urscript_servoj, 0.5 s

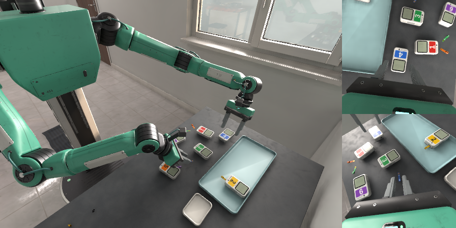R joints 44 -1 -53 78 -139 66 -10, 636 182 33, 28 58 -77, 89 -45 -1, 19. L joints 50 46 -40 62 -98 91 -87, 673 442 36, -1 -41 -91, -100 2 0, 60. Torso joints 633. Camera 902 -141 589, -57 53 -63, 70 72 -2
servoj([0.7599, -0.0222, -0.9190, 1.3592, -2.4316, 1.1552, -0.1673]) # right
rq_move(211) # right
servoj([0.8784, 0.8045, -0.7010, 1.0797, -1.7069, 1.5969, -1.5207]) # left
rq_move(116) # left
set_torso([0.633])

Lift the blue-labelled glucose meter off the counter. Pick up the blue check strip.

servoj([0.7536, -0.0374, -0.9303, 1.3097, -2.4380, 1.1145, -0.1837]) # right
servoj([0.8625, 0.7948, -0.7078, 1.0585, -1.7118, 1.5707, -1.5408]) # left
